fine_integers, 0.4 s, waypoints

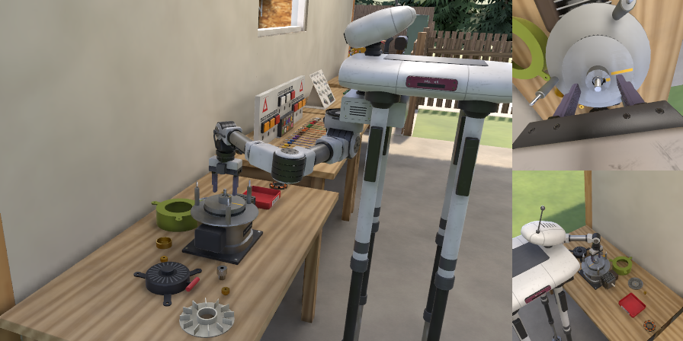R 623 136 214, 1 0 -100, -100 -1 -1, 66. Base. Camera -17 1576 850, 32 -89 -33, -94 -35 3
62287,13642,21402,-22306,22028,-29,6630,0,0,0

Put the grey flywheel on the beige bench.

62278,13679,18584,-22302,22024,-47,6630,3,2,0
